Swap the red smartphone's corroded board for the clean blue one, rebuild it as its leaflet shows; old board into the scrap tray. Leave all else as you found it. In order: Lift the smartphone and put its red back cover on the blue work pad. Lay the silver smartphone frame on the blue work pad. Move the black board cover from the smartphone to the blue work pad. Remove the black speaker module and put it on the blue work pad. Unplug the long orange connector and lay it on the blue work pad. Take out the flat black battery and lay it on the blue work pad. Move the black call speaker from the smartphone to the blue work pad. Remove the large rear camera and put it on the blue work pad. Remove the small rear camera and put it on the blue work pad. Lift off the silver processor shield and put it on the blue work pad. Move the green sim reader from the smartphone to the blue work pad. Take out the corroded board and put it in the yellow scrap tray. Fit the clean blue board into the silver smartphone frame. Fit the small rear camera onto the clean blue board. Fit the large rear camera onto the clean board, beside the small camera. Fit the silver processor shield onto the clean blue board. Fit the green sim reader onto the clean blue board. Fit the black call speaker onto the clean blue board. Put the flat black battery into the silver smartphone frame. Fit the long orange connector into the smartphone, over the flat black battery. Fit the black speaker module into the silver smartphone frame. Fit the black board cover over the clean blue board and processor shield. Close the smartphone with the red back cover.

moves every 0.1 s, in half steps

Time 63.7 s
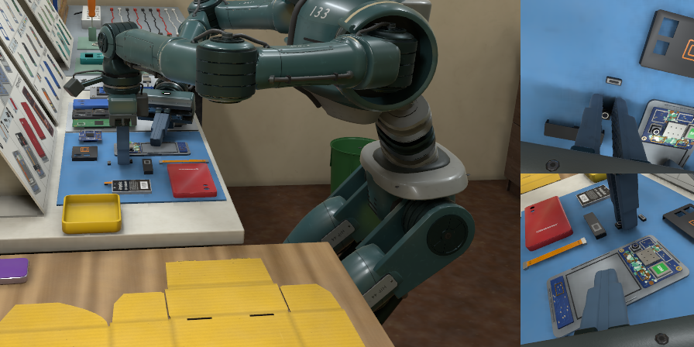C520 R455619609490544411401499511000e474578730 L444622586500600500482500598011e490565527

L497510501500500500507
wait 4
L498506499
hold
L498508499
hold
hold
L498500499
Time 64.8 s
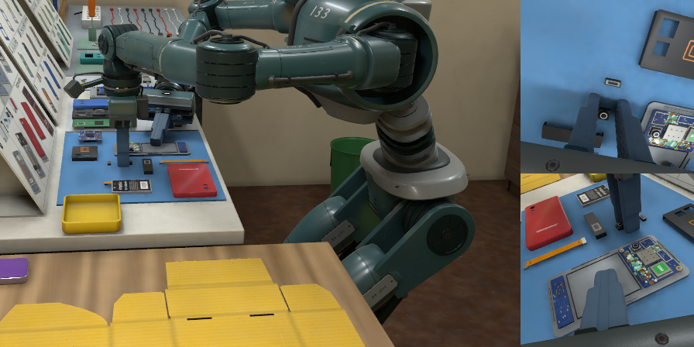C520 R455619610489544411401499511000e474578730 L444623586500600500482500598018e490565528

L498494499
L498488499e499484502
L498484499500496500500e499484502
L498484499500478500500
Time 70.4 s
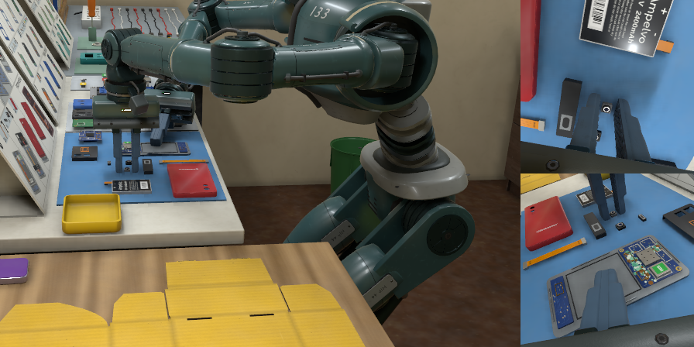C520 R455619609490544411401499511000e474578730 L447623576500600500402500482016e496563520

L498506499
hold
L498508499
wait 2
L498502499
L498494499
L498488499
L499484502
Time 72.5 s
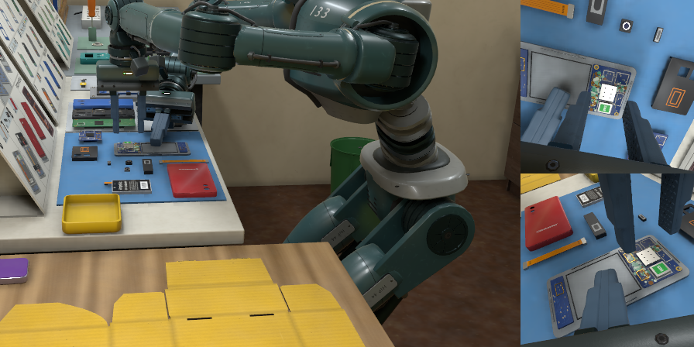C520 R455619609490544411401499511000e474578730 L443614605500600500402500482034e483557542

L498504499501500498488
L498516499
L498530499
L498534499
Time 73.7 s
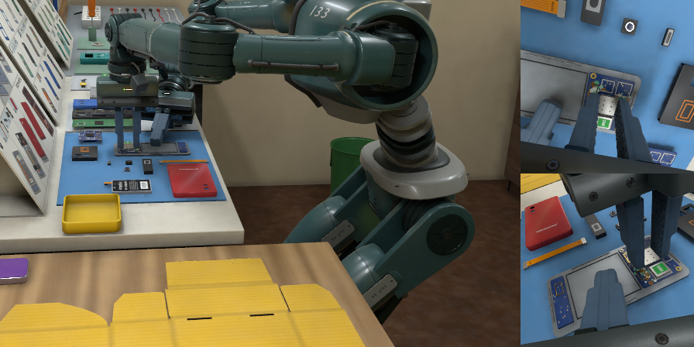C520 R455619609490544411401499511000e474578730 L443621605500600500402500482018e483561542

hold
L498502499
L498498499
L498492499
L498486499
L498486499
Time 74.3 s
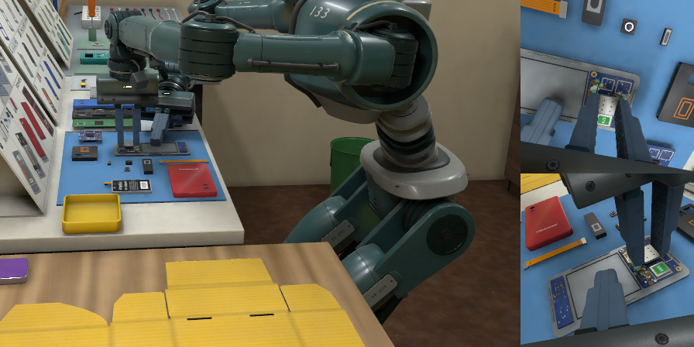C520 R455619609490544411401499511000e474578730 L443620604500600500402500482017e483560542

L498486499
L496484489
L489484469
L483488443
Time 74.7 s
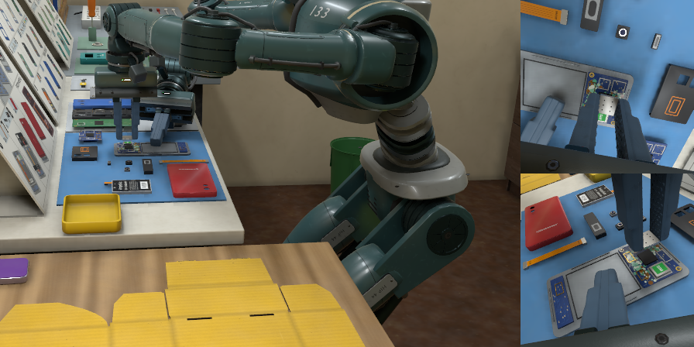C520 R455619610490544411401499511000e474578730 L442616602500600500402500482017e484559540

L478494421
L473504406
L473514401
L477524413
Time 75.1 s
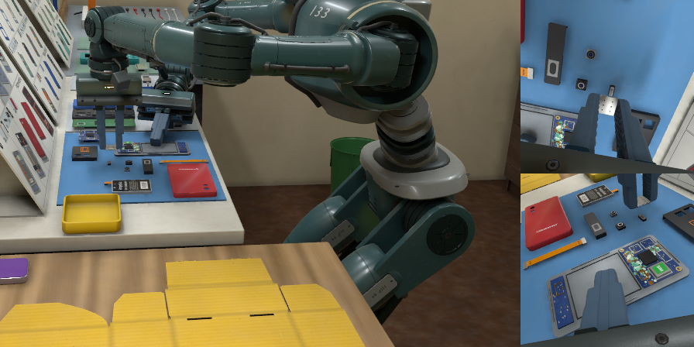C520 R455619609490544411401499511000e474578730 L438615586500600501402500482017e489560529

L482532440
L490532467
L495524487
L497516497
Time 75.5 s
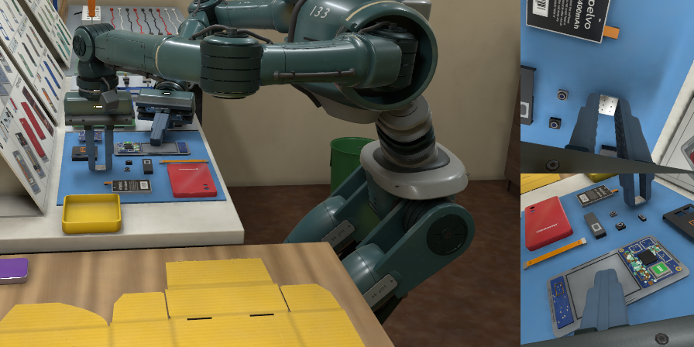C520 R455619609490544411401499511000e474578730 L436622574500600500402500482017e492563525

L498512499
L500508500500500500510
L500506500500500500507
hold
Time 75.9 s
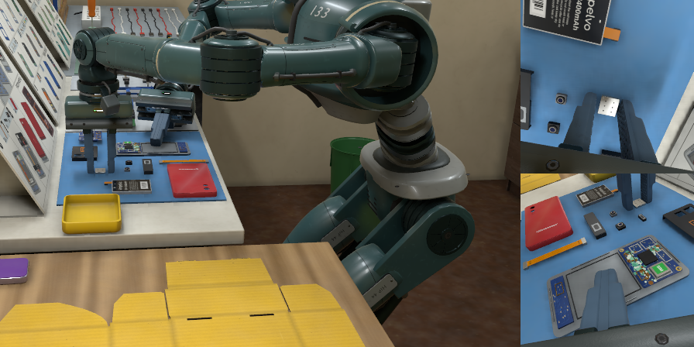C520 R455619610489544411401499511000e474578730 L436623574500600500402500482027e492563525

hold
hold
L497508501
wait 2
L498502499
L498496499
L497488501
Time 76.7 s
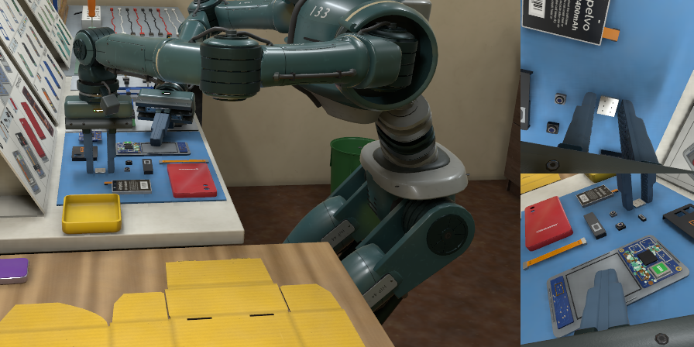C520 R455619609490544411401499511000e474578730 L436623574500600500402500482024e492563525

L498482504
L503474519e497480507
L505468539500500500508
L510470572
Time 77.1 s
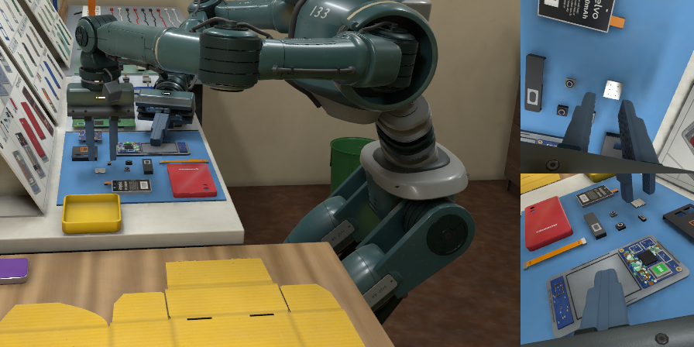C520 R455619609490544411401499511000e474578730 L436618577500600500402500482025e491560527

L516480599
L519488613
L519496611
L516500594501500498500
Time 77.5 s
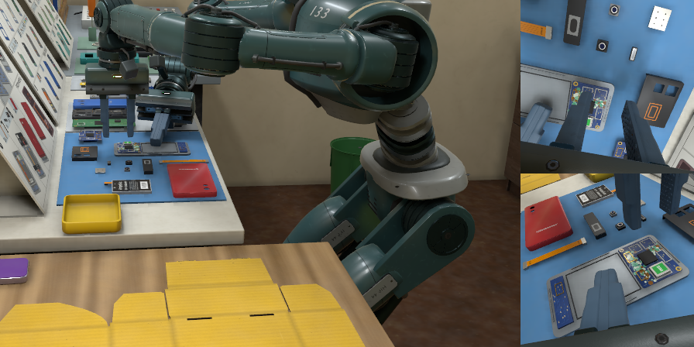C520 R455619609490544411401499511000e474578730 L440614600500600500402500482032e484558540

L511502570
L506502537
L501502513
L497502501
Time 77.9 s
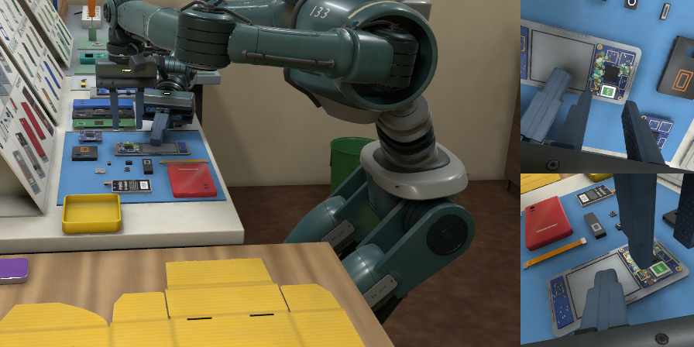C520 R455619609490544411401499511000e474578730 L442614610500600500402500482032e481558547

hold
L498504499500500500488
L498518499
L498530499
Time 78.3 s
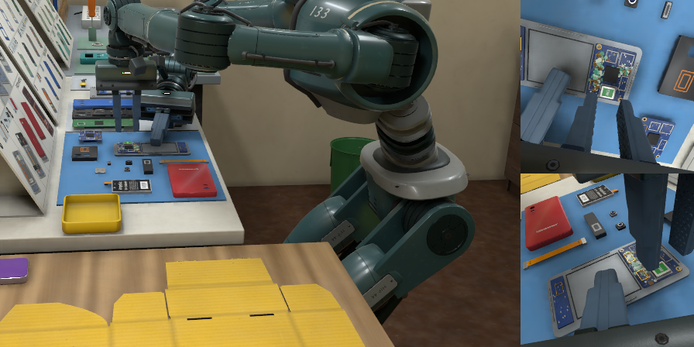C520 R455619609490544411401499511000e474578730 L442616610500600500402500482020e481558547

L498534499
L498530499
L498522499
L498514499
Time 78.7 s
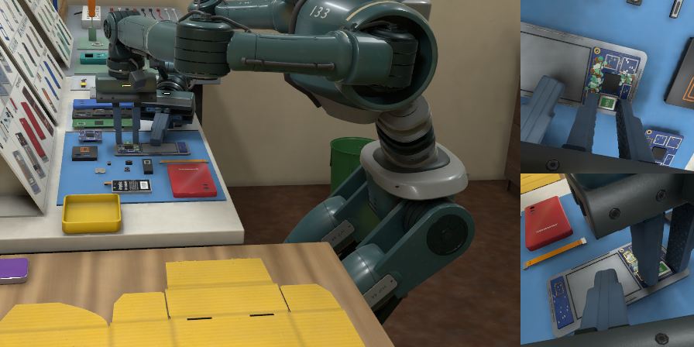C520 R455619609490544411401499511000e474578730 L442621610500600500402500482020e481561547

hold
hold
hold
L498502499500500500492
hold
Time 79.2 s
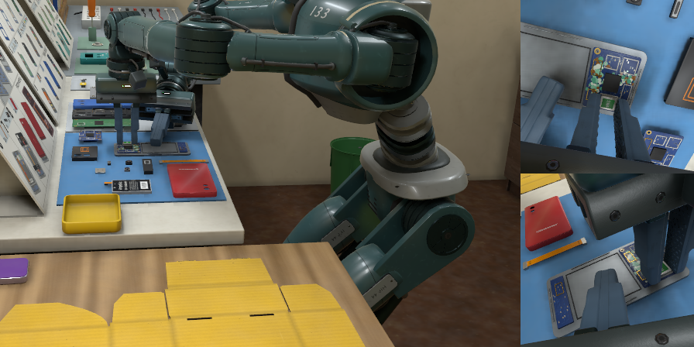C520 R455619609490544411401499511000e474578730 L442621610500600500402500482016e481561547

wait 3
L500500500
L500498500
L498490499
L497486497
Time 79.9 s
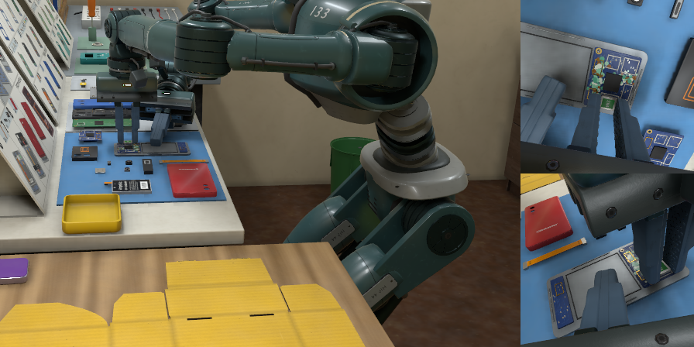C520 R455619609490544411401499511000e474578730 L442620610500600500402500482015e481561547

L497482486
L500482470
L502484451
L504490436
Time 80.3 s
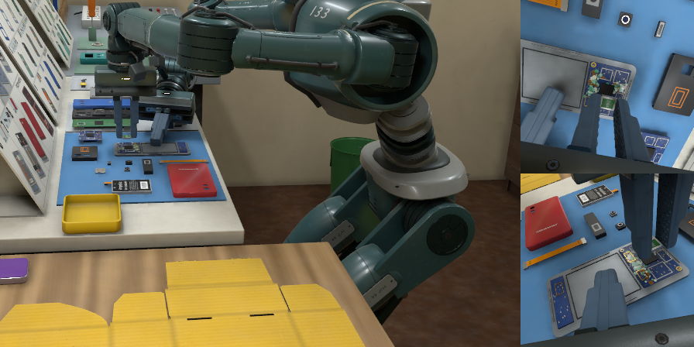C520 R455619610490544411401499511000e474578730 L442616604500600500402500482015e483559542

L504494421
L504500410e535494435
L506504407e539496434
L506508407e543500436
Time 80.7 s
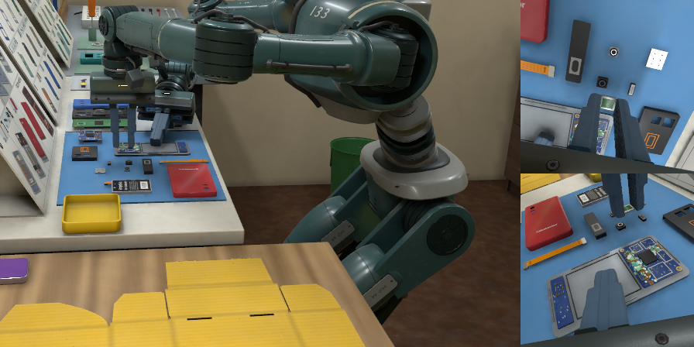C520 R455619609490544411401499511000e474578730 L444615586500600500402500482015e490558528

L505514417
L502518429
L503524449
L500528465
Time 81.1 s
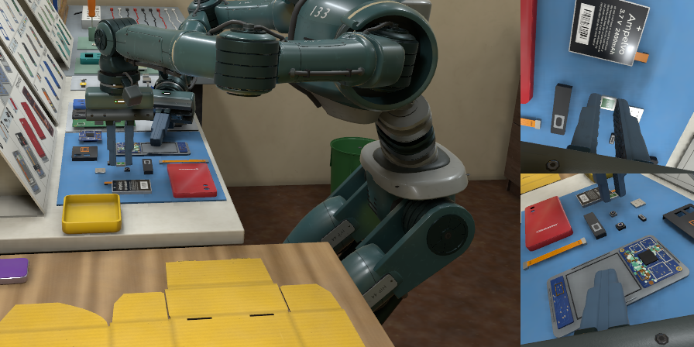C520 R455619609490544411401499511000e474578730 L445619571500600500402500482015e498560518

L499524482
L498518495
L498512499
L500508500500500500507
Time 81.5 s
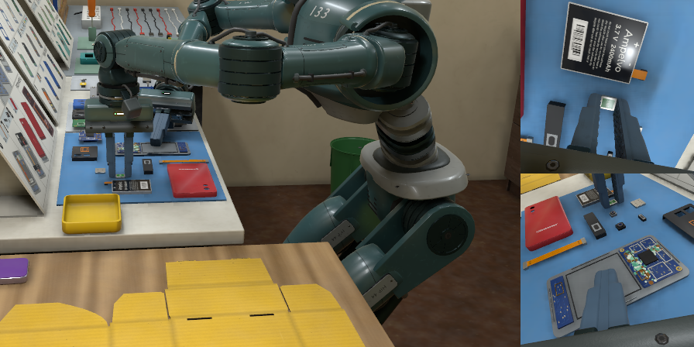C520 R455619609490544411401499511000e474578730 L445622569500600500402500482015e499562517

L500506500
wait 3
L497506501
L497508501
hold
hold
L497502501
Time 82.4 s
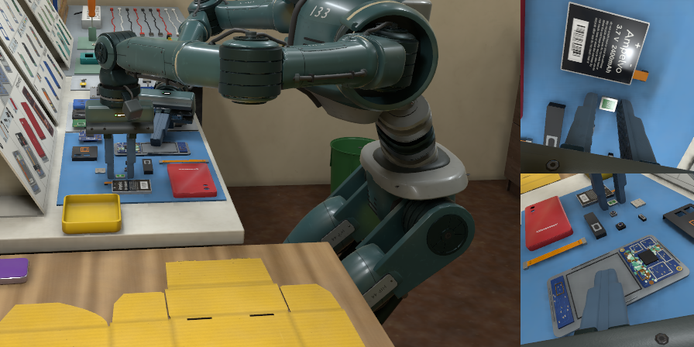C520 R455619610489544411401499511000e474578730 L445623569500600500402500482022e499562517

L497496501
L497488501
L497482501501504498500
L499480508500522500500
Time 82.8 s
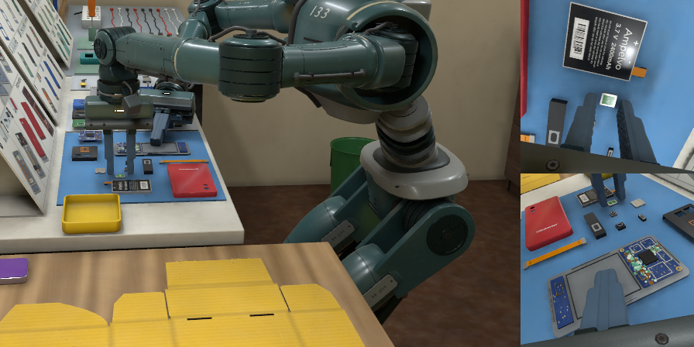C520 R455619609490544411401499511000e474578730 L445621569500600500401500483022e498561517

L498478519500542500540
L496478535500558500540
L496482550500568500540
L495488566500578500540
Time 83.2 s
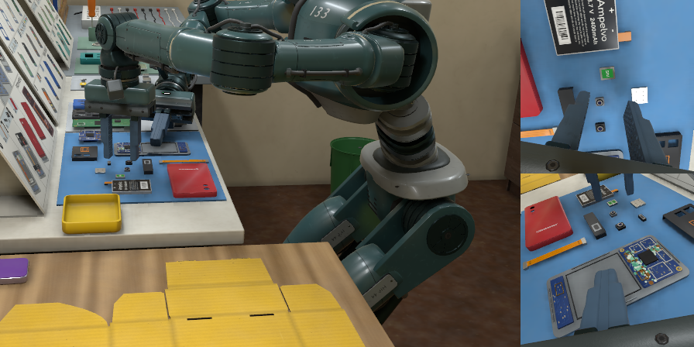C520 R455619609490544411401499511000e474578730 L445616576500600500403500522041e495560521

L495492576503584499500
L495496581503588499500
L494500578500586500500e464498558
L495502572500580500500e470496554
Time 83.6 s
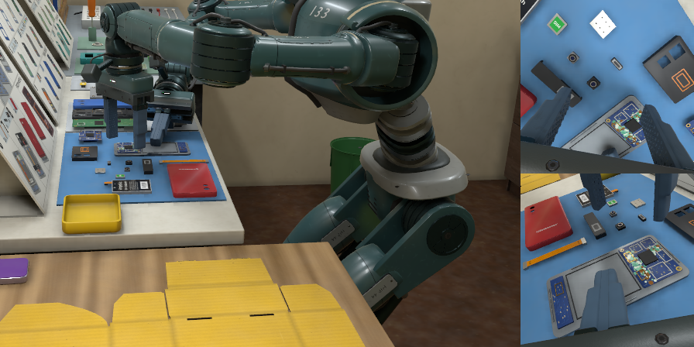C520 R455619609490544411401499511000e474578730 L444614592500600500434500576072e488560532

L496502564502574501500e474500550
L496502550502564501500e481504540
L497502538502552501500e488500528
L498504521500532500500e492502518
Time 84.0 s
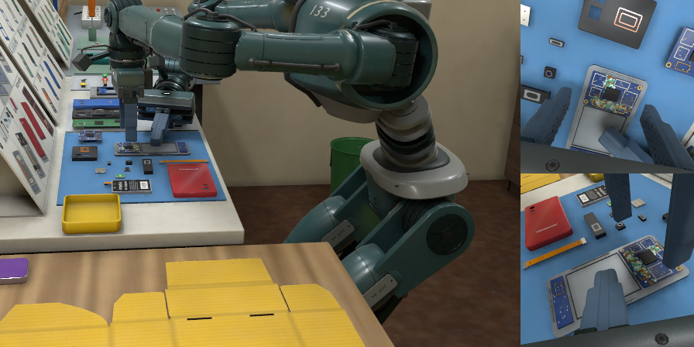C520 R455619609490544411401499511000e474578730 L443614603500600500473500596072e483559541

Le497502507
hold
hold
L498516499500500500495
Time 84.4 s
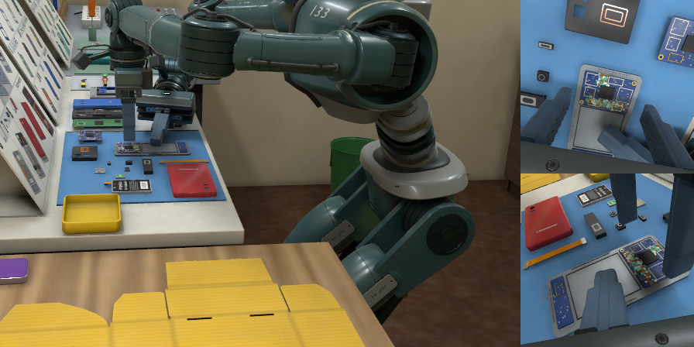C520 R455619609490544411401499511000e474578730 L443615605500600500482500598072e483560542

L498530499
L498534499
L498528499
L498522499
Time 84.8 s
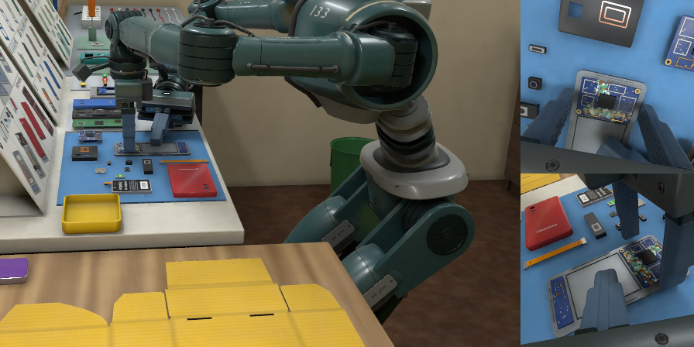C520 R455619609490544411401499511000e474578730 L443621605500600500482500598067e483563542

L498514499
L498508499
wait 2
L498502499
L498502499501500498489
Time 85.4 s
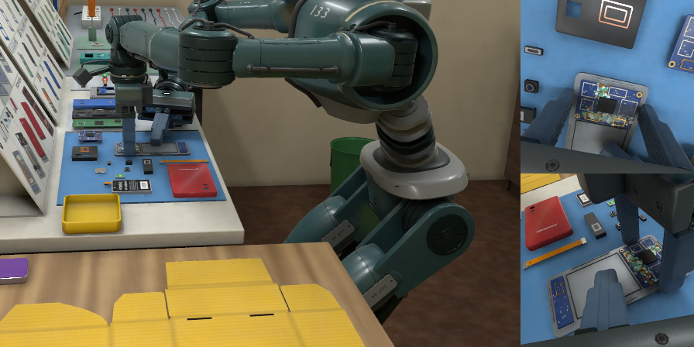C520 R455619609490544411401499511000e474578730 L443622605500600500482500598067e483563542

L498500499
hold
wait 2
L498500499500500500496
L498498499
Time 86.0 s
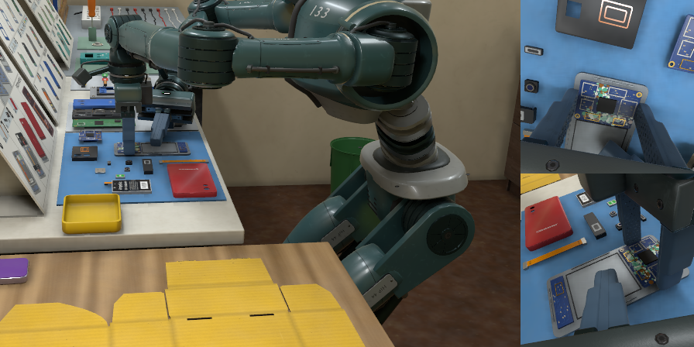C520 R455619609490544411401499511000e474578730 L443622605500600500482500598059e483563542

R498518504 L498494499
R498508504 L498492499
R498498504 L500486500
R500486504 L501482498
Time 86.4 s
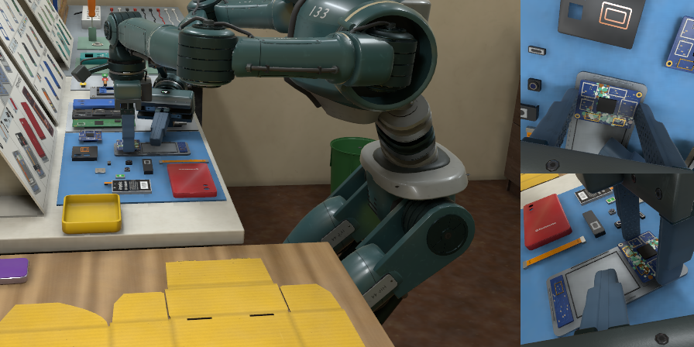C520 R455619610490546412401500511000e473577730 L443620605500600500482500598059e483562542

R502468510502498501500 L500476485
R505458524500494500500 L499476467
R512458553500492500500 L498480449
R520462579500490500500 L498484438
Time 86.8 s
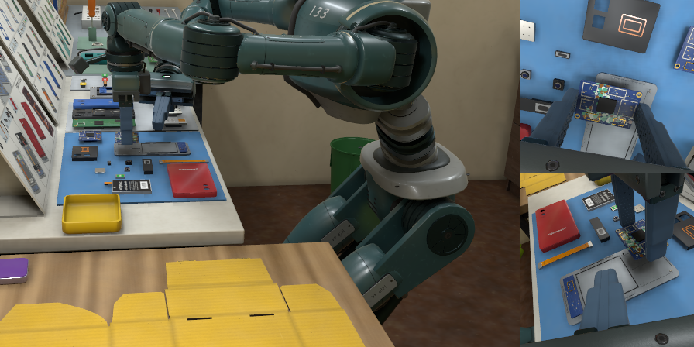C520 R456611616493547412400500508000e478571736 L443615598500600500482500598059e485560537

R528474595500488500500 L498488425
R530486596498486499500 L497490411
R525494583498488499500 L496492398
R519500563500490500500 L496492389
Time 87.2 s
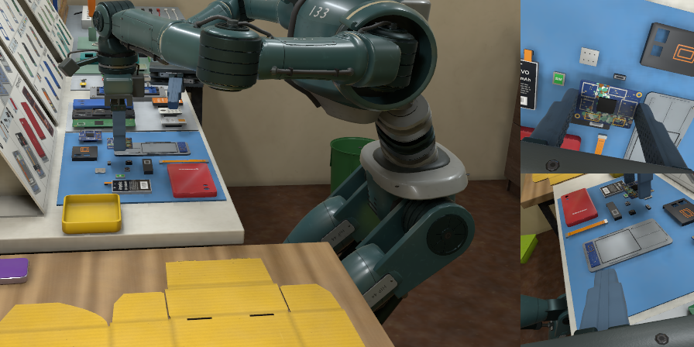C520 R462607635501546411400500499000e496572750 L442612580500600500482500598059e493560525

R510502533500494500500 L496496383
L495498380e553498444
L497498381e552498451
L497498385e549500458
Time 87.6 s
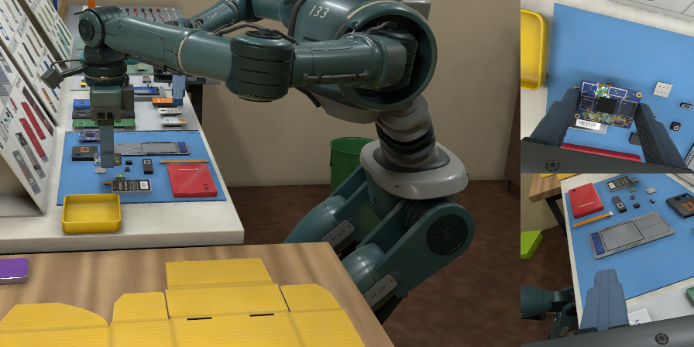C520 R463607639503546411400500497000e500572752 L442611558500600501482500598059e503560513

L496502394
R500500500 L495502406
L496502420
L497504431
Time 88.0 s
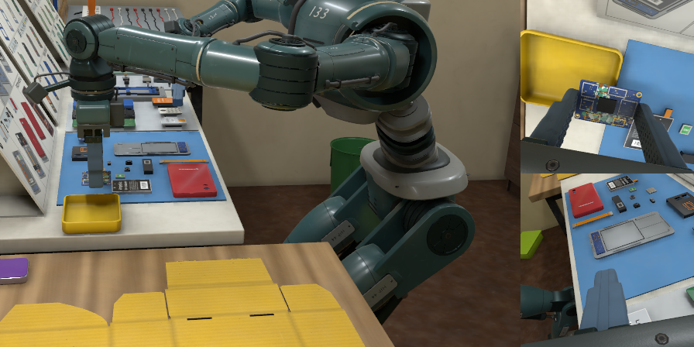C520 R464607639503546411400500497000e500572752 L441612534501600500482500598059e510561507

L498506440
L499508452
L499506471
hold
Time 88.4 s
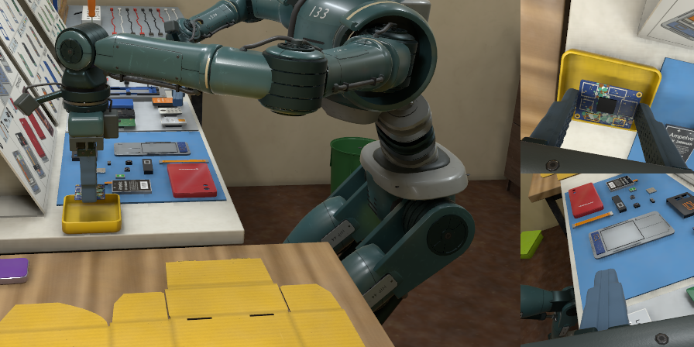C520 R464607639503546411400500497000e500572752 L441613524501600500482500598059e513562505

L500500500
hold
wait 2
L502500501
hold
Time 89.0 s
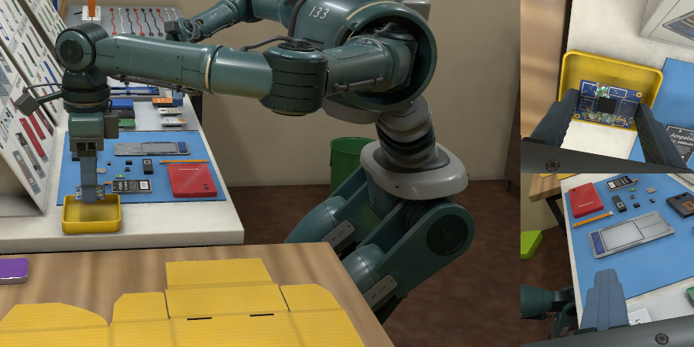C520 R463607639503546411400500497000e500572752 L441613524501600500482500598059e513562505

hold
hold
L506514502
L509530504501498503500
L507538503
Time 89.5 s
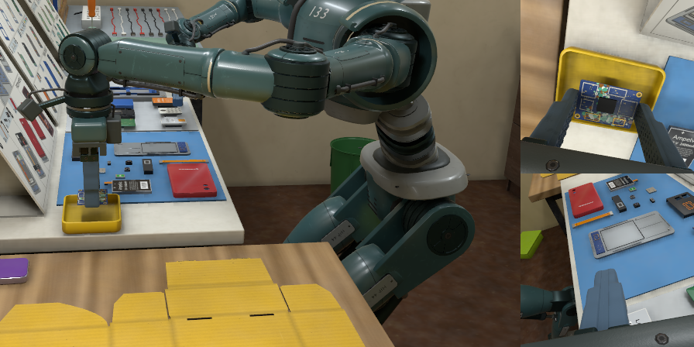C520 R463607639503546411400500497000e500572752 L442616524500600500482500598059e514563504

L504536500
L502528501
L500520500
L500512500
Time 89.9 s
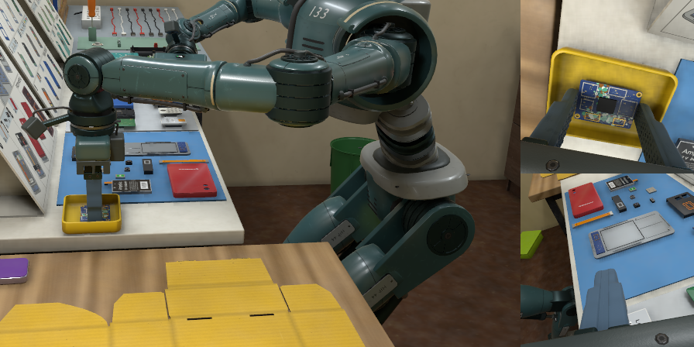C520 R464607639503546411400500497000e500572752 L443622524500600500481500598059e515565504

L500508500
L500504500
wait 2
L500502500
L500500500501500498510
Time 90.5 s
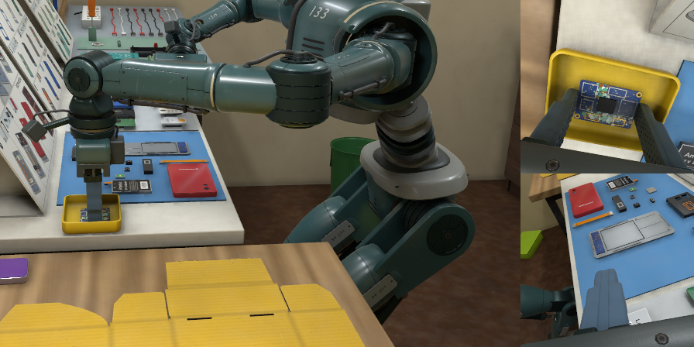C520 R464607639503546411400500497000e500572752 L443623524500600500481500598059e515566504

L500498500501500498506
hold
hold
hold
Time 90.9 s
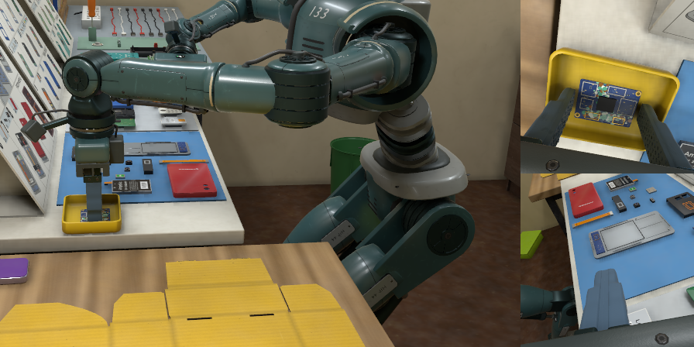C520 R464607639503546411400500497000e500572752 L443622524500600500481500598065e515565504

L500496500
L500492500
L500482500
L500476500
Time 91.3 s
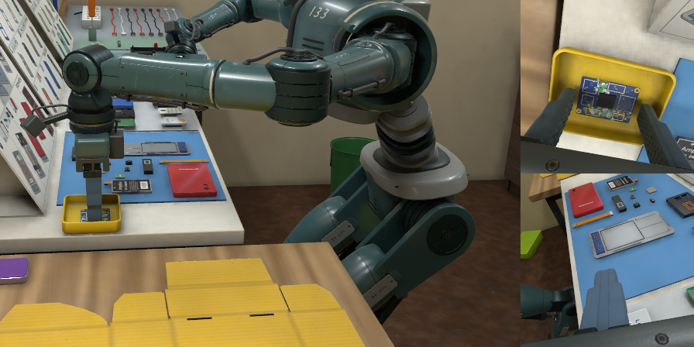C520 R463607639503546411400500497000e500572752 L443620524500600500481500598065e515565504

L500470500
L498470504
L495476522e491484507
L493488541500500500507
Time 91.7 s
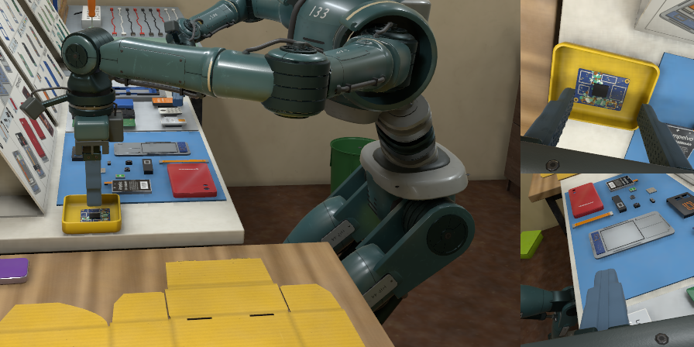C520 R464607639503546411400500497000e500572752 L442614527500600500481500598065e514562505

L489494556
L487498564
L485498574
L483498584
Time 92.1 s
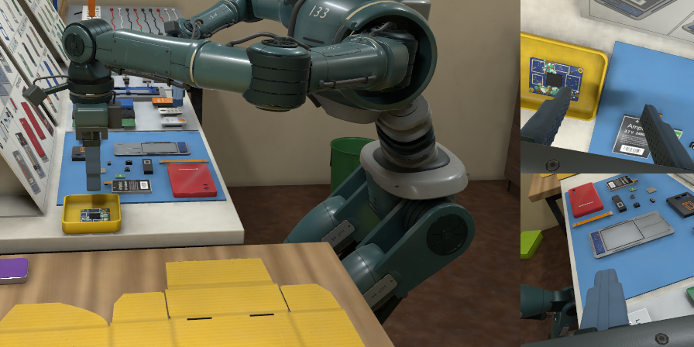C520 R464607639503546411400500497000e500572752 L439614542500600500481500598072e508561509

L481498599
L478498610
L475500618
L474500624e440492572
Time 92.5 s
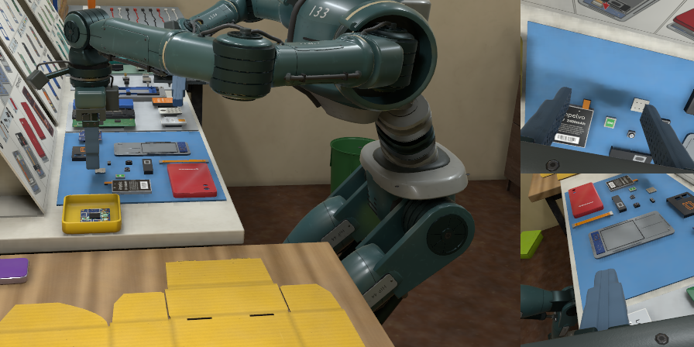C520 R463607639503546411400500497000e500572752 L434613566500600500481500598072e496561520

L476500625e441490581
L474500624
L476502620
L477500614
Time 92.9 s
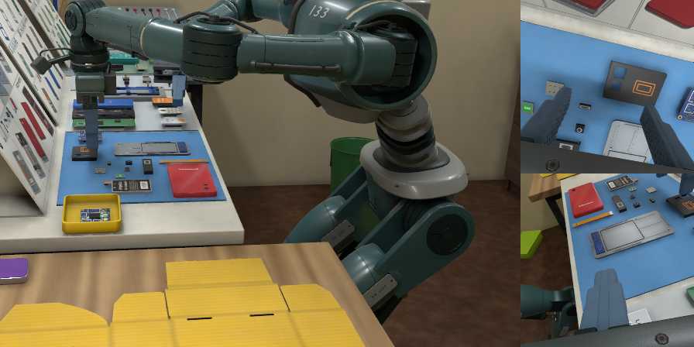C520 R463607639503546411400500497000e500572752 L429614589500600500481500598072e484560538

L480500602
L482500592
L483502580
L486500568
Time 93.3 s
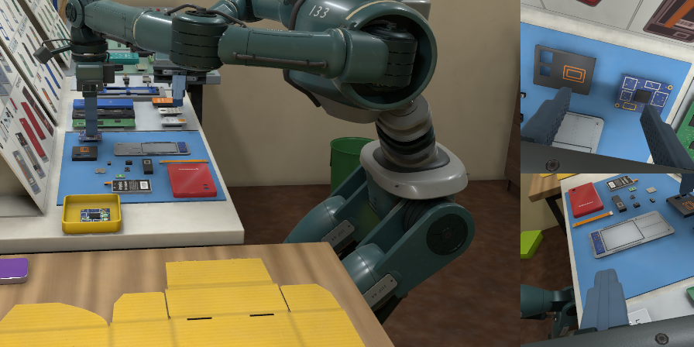C520 R464607639503546411400500497000e500572752 L425614611500600500481500598072e479560557

L489502561
L491500551
L494500530500502500500
L498500510
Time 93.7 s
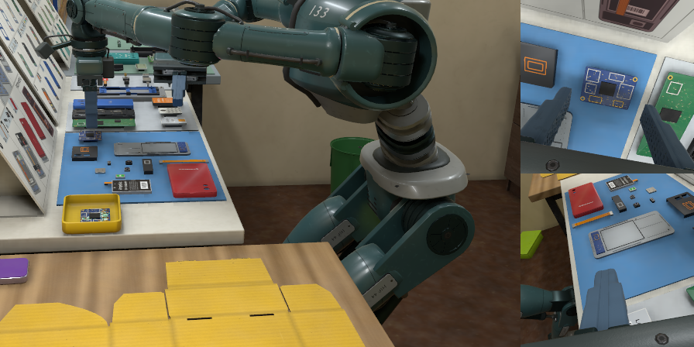C520 R463607639503546411400500497000e500572752 L423614619500600500482500598072e477561568

hold
hold
hold
hold
L494514499500498500495
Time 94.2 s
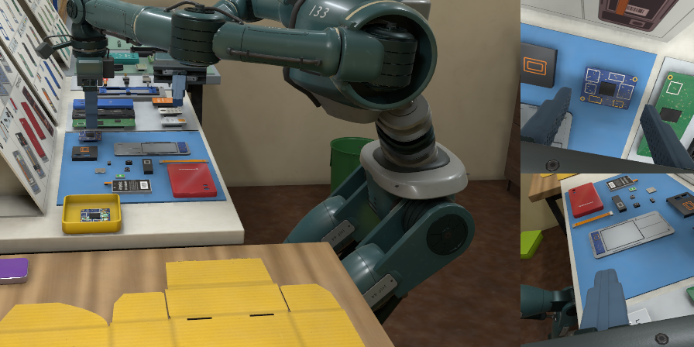C520 R463607639503546411400500497000e500572752 L423614619500600500482500598072e477561568

L492528499
L494532499
L498526499
L500518500
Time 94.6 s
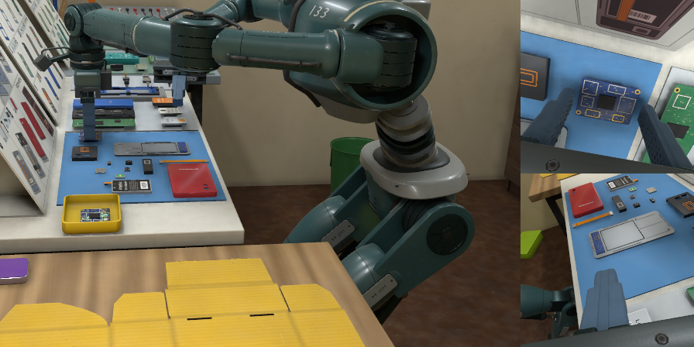C520 R464607639503546411400500497000e500572752 L422620619500600500481500598067e477564569

L500512500
L500506500
hold
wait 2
L500500500500500500489
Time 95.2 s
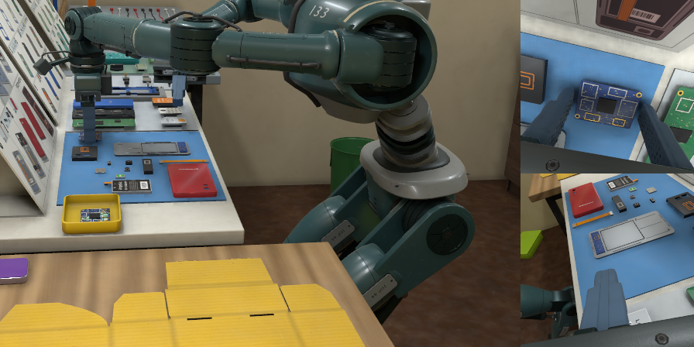C520 R463607639503546411400500497000e500572752 L422621619500600500481500598067e477565569

hold
hold
hold
L500498500
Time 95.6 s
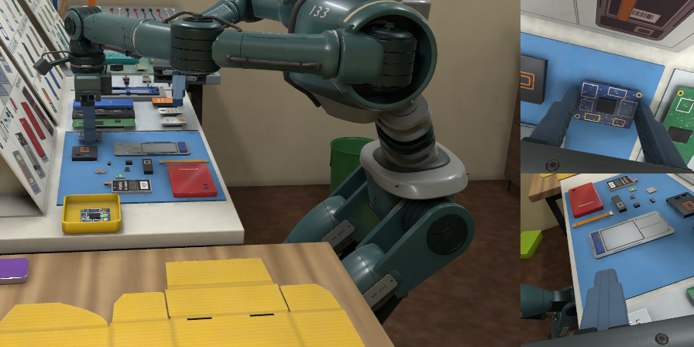C520 R463607639503546411400500497000e500572752 L422621619500600500481500598059e477565569

L500494500500500500496
L509484493
L528472480
R497502488500502500500 L553470462
